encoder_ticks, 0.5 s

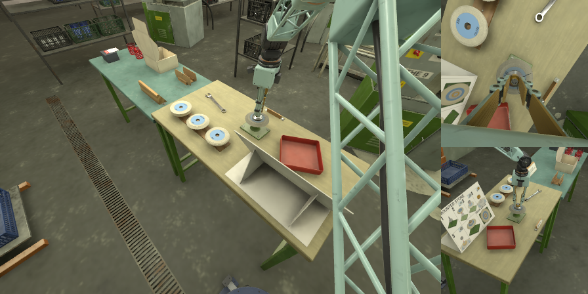R joints -45 49 78 0 53 116, 685 646 142, 0 0 -100, 95 33 0, 28. Torso joints 160. Camera 34 265 725, 45 45 -77, 71 -70 0
1540,2600,2937,2047,2656,3364,28,160

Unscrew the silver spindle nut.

1541,2600,2936,2048,2657,3544,11,160
